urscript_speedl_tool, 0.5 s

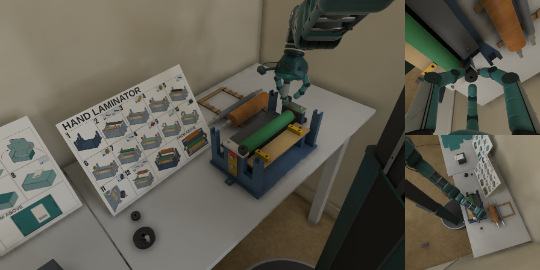R 247 537 785, 7 99 14, 47 -15 87, 34, tips 0 -25 152, 22 13 153, -22 12 153. Base. Camera 695, -5 66 75, 100 7 0

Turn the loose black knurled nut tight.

speedl(in_tool([0.004, -0.003, -0.001, 0.01, 0.33, -2.19]), a=5)
rq_move(198)
set_thumb([0.000, 0.000, 0.000])
set_index([0.000, 0.000, 0.000])
set_middle([0.000, 0.000, 0.000])
set_base([0.000, 0.000, 0.000])
